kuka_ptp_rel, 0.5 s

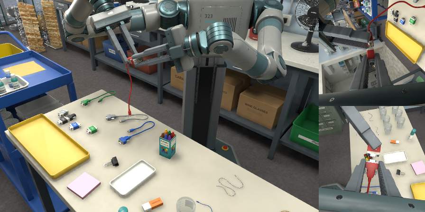R joints 56 78 -20 119 -76 84 14, 530 -392 348, 49 45 -75, 50 -85 -18, 30. L joints 73 -14 -44 67 -87 69 -135, 576 -365 357, -24 -91 -34, 19 30 -93, 15. Torso joints 741. Camera 1348 -316 680, -84 2 -54, 3 100 0

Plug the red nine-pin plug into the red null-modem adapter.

R: PTP_REL {A1 0.06, A2 0.06, A3 -0.12, A4 -0.01, A5 0.01, A6 -0.07, A7 -0.02}
R: GRIP(0.9)
L: PTP_REL {A1 0.03, A2 -0.06, A3 0.01, A4 -0.13, A5 0.02, A6 0.01, A7 -0.08}
L: GRIP(0.0)
